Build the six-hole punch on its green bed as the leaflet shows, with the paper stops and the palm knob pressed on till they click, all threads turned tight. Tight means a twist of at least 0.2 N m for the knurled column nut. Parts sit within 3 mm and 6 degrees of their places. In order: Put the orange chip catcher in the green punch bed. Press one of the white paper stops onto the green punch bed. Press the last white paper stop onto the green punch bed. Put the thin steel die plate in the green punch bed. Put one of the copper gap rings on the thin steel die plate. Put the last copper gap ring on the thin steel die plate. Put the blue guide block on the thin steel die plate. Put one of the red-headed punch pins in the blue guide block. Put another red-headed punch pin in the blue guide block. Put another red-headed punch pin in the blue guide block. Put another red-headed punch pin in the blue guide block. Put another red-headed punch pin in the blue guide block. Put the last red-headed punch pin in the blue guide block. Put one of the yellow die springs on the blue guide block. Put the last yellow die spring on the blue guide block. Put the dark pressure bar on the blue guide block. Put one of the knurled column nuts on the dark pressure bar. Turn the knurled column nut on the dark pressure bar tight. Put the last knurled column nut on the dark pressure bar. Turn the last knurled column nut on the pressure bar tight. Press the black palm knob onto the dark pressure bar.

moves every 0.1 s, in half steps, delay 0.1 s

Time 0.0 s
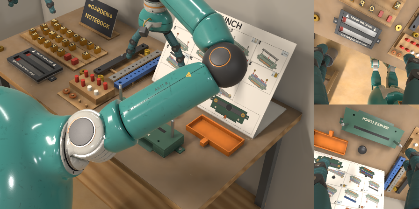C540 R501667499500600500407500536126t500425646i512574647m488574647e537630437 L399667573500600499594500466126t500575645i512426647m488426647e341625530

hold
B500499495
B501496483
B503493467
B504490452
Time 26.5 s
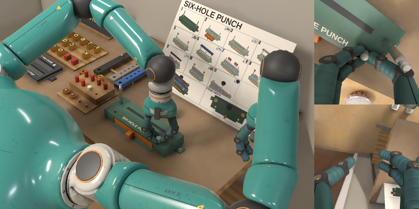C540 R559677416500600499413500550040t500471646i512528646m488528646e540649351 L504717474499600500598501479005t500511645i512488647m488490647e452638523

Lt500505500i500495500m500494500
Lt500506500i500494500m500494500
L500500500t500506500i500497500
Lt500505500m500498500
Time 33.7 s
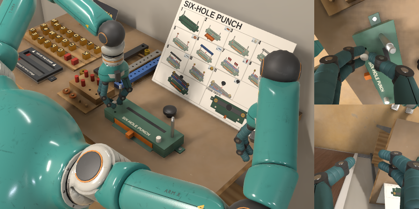C540 R559677416500600499413501550040t500471646i512528646m488528646e540649351 L470713506498600500592501540003t500510645i512490646m488490646e412634547

L500504500
hold
hold
L500502500
L500504500
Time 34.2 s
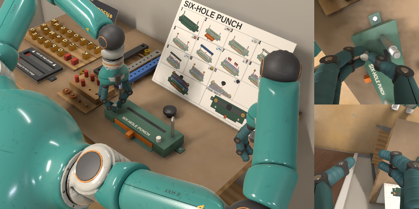C540 R559677416500600499413500550040t500471646i512528646m488528646e540649351 L470714506499600500592501540003t500510645i512490646m488490646e412634547

L498508499e501496498
L498508499
L500506500
hold
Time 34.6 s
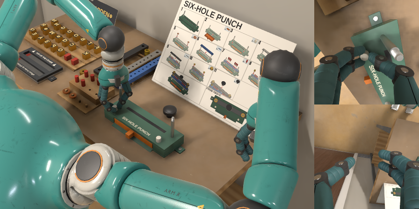C540 R559677416500600499413500550040t500471646i512528646m488528646e540649351 L470715506499600500592501540003t500510645i512490646m488490646e413634547

hold
L500502500
L498502499
L500502500
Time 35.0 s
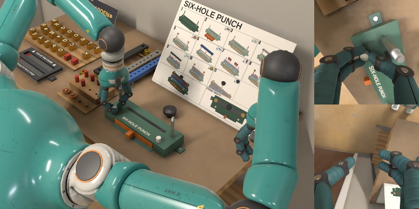C540 R559677416500600499413500550040t500471646i512528646m488528646e540649351 L470716506499600500592501540003t500510645i512490646m488490646e413634547

L500502500
L500504500
L500504500
hold
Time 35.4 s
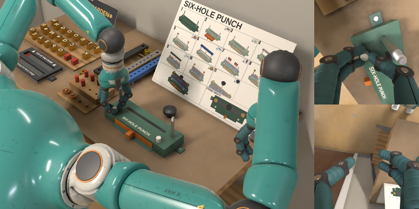C540 R559677416500600499413500550040t500471646i512528646m488528646e540649351 L470717506499600500592501540003t500511645i512490646m488490646e413634547

L500502500
hold
L500500500
L500502500t500487494i500512495m500510496
L500506500t500486493i500513494
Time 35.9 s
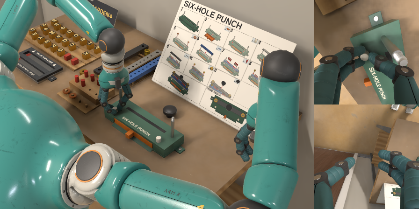C540 R559677416500600499413500550040t500471646i512528646m488528646e540649351 L470717506499600500592501540003t500510645i512490646m488491646e413634547

L500512500
L500516500m500510496
L499518502
L497522500t500486494i500512496m500511496
L497516500
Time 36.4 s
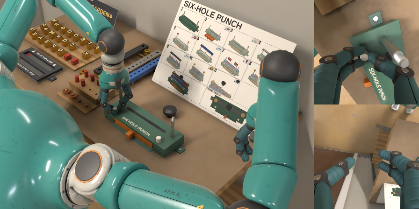C540 R559677416500600499413500550040t500471646i512528646m488528646e540649351 L470718506499600500592501540002t500510644i512490646m488491645e413635547

L497504500
L499498502
L500498500
L500498500
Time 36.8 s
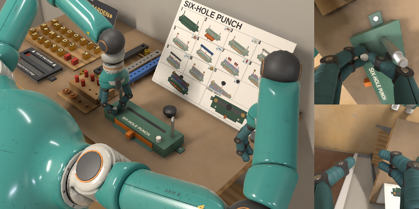C540 R560677416500600499413500550040t500471646i512528646m488528646e540649351 L470717506499600500592501540002t500510645i512490646m488491646e413635547

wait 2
Lt500492497i500506498m500505498
Lt500501500i500501500m500501500
Lt500502500i500499500m500499500
Lt500503500i500497500m500497500
Lt500503500i500496500m500496500
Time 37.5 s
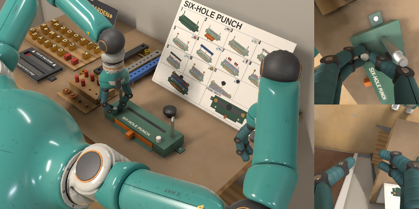C540 R559677416500600499413500550040t500471646i512528646m488528646e540649351 L470717506499600500592501540006t500513646i512489647m488490647e413635547

Lt500507500i500491500m500491500
Lt500511500i500486500m500485500
Li500490500m500488500
Li500495500m500493500
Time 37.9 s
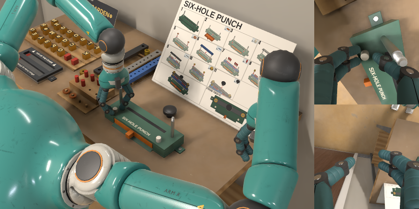C540 R559677416500600499413500550040t500471646i512528646m488528646e540649351 L470717506499600500592501540028t500523646i512477647m488478647e413635547

Lm500499500
L500494500
L498482499
L499462502
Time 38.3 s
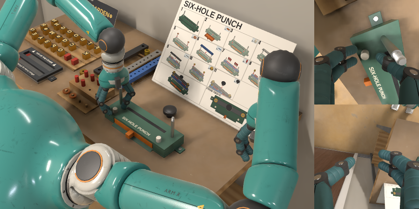C540 R559677416500600499413500550040t500471646i512528646m488528646e540649351 L470716506499600500592501540032t500525645i512476647m488476647e413635547

L501440506500502500500
L503422520500508500500e471474492
L508414537500518500500e465476495
L511424557500528500500e468488500
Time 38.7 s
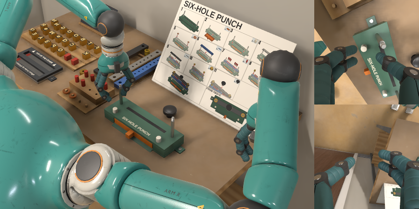C540 R559677416500600499413500550040t500471646i512528646m488528646e540649351 L470700510499600500594501534031t500525645i512476647m488476647e407629546

L515444576500536500500
L517466590500542500500
L517484600500546500500
L519500601500548500500
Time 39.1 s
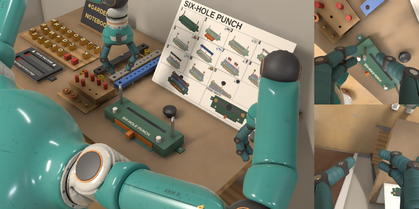C540 R559677416500600499413500550040t500471646i512528646m488528646e540649351 L473691526499600499600501509031t500525645i512476647m488476647e403631547

L519512601501548498500
L520518600503548500500e507524510
L520520600503548500500e514522508
L518524599500548500500e519526508
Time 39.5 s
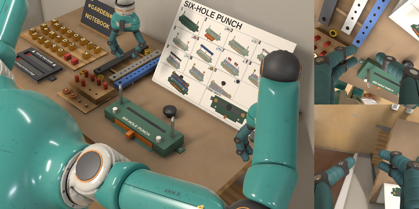C540 R559677416500600499413500550040t500471646i512528646m488528646e540649351 L478694550499600499595500469031t500525645i512476647m488476647e404638551

L517530598500548500500e523530509
L519540591501544498500
L517554580501540498500
L512562562503530500500
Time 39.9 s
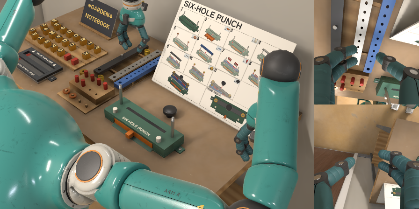C540 R559677416500600499413500550040t500471646i512528646m488528646e540649351 L481701568500600498583499444031t500525645i512476647m488476647e407643552

L507562539503518500500
L505554518501510498500
L501536506
L500520500
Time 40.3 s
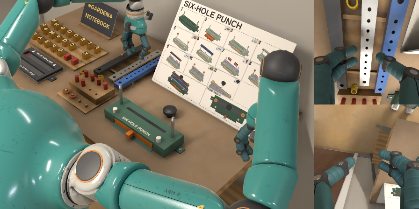C540 R559677416500600499413500550040t500471646i512528646m488528646e540649351 L482714575500600499575499434031t500525645i512476647m488476647e411651554

hold
hold
hold
L497508500
L496516499502502501500
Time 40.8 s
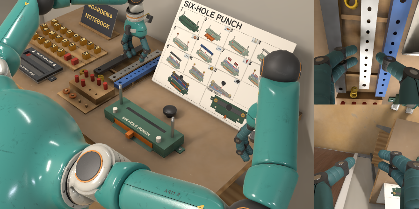C540 R559677416500600499413500550040t500471646i512528646m488528646e540649351 L482715575500600499575499434031t500525645i512476647m488476647e411652554

L498520499
L500518500
L500514500
L501508498
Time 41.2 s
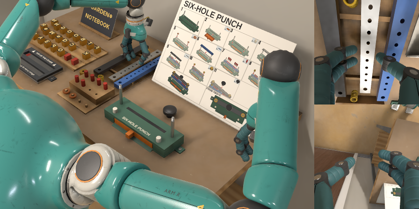C540 R559677416500600499413500550040t500471646i512528646m488528646e540649351 L482719575499600500574500433031t500525645i512476647m488476647e411653555

L507504493
L514502488
L514500488
L509500491
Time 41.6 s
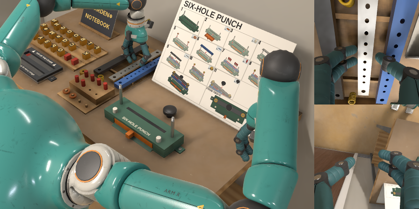C540 R559677416500600499413500550040t500471646i512528646m488528646e540649351 L483720574499600500574500433030t500524645i512476647m488476647e412654555

L496500502
L486502512t500502501
L488508511t500501500
L494514505
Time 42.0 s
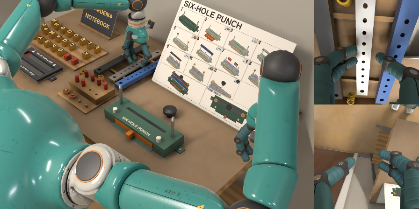C540 R559677416500600499413500550040t500471646i512528646m488528646e540649351 L482721575500600500574500433032t500525646i512476647m488476647e411654555

L499518502e500502500
L500518500e503500500
hold
L500504500
